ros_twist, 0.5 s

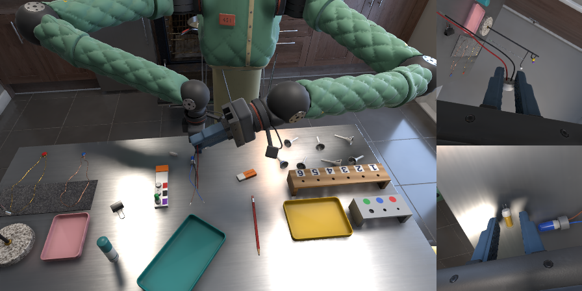R 647 -111 18, 0 0 -100, 100 8 0, 28. L 876 -69 278, 35 -90 -27, 32 -16 93, 16. Camera 1285 11 708, -68 -6 -73, -7 100 -2

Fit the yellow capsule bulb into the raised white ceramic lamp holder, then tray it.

right_twist: {linear: {x: 0.000, y: 0.000, z: -0.008}, angular: {x: 0.00, y: 0.00, z: 0.00}}
right_gripper: {position: 0.000}
left_twist: {linear: {x: 0.000, y: 0.000, z: 0.000}, angular: {x: 0.00, y: 0.00, z: 0.00}}
left_gripper: {position: 0.000}
